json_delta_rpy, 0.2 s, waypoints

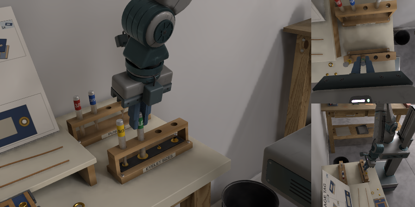R 360 380 109, 28 2 -96, 6 -100 0, 14. Camera -175 662 448, 76 -47 -45, -55 -83 -6

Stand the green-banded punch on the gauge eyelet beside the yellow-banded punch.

{"arm": {"position": {"x": -0.2, "y": 0.1, "z": 0.0}, "grip": 0.23}}
